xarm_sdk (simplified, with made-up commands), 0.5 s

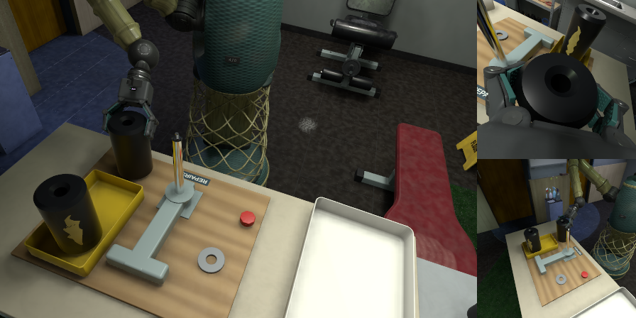R 753 -247 164, 82 -3 -58, -4 -100 -1, 102. Camera 1414 43 778, -71 2 -71, -7 99 9
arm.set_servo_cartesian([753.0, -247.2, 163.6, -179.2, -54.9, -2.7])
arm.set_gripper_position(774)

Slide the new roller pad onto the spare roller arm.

arm.set_servo_cartesian([752.9, -243.8, 210.9, -179.1, -54.8, -3.4])
arm.set_gripper_position(688)
